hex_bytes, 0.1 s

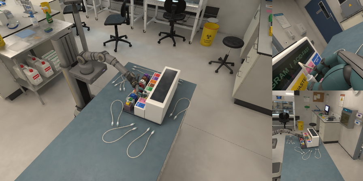R 72 967 880, 89 18 -42, -43 0 -90, 8, tips 12 29 104, 20 50 105, 5 50 105. Base. Camera 1977, -1 72 69, 100 1 0

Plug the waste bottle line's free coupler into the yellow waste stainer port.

7E3803803800800800FFF800800800800800800800800800800800800
